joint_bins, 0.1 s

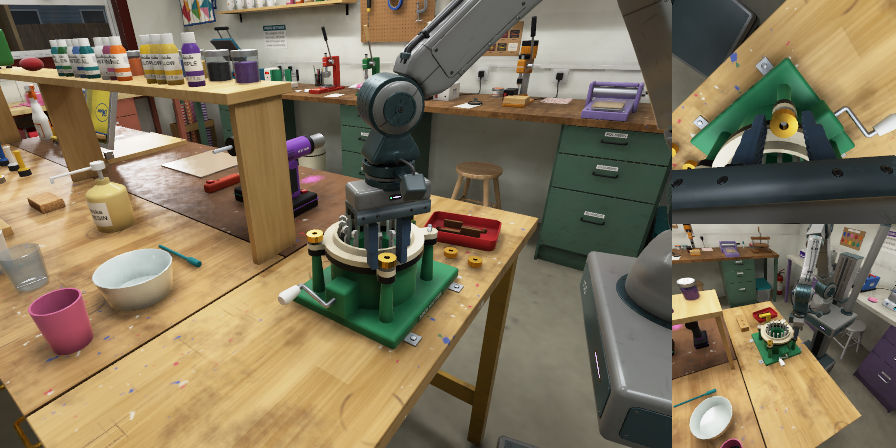R joints 11 22 38 114 -18 50 85, 472 154 1000, 0 0 -100, 74 67 0, 36. Torso joints 532. Camera 316 643 1312, 39 -80 -44, -91 -42 -4

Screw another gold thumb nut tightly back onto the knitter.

136 131 138 128 122 130 88 84 128
